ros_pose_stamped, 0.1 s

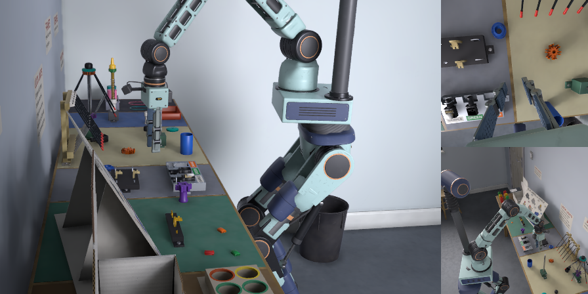R 497 214 812, 2 -5 -100, 34 -94 5, 42. Base. Camera 365 1881 1322, -4 -95 -30, -100 3 4
pose: {position: {x: 0.4974, y: 0.2139, z: 0.8120}, orientation: {x: 0.985, y: 0.173, z: 0.005, w: 0.027}}
gripper: {position: 0.0416}
base: {forward: 0.0000, left: 0.0000, turn_left: 0.000}

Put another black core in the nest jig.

pose: {position: {x: 0.5306, y: 0.1751, z: 0.8121}, orientation: {x: 0.979, y: 0.200, z: 0.011, w: 0.039}}
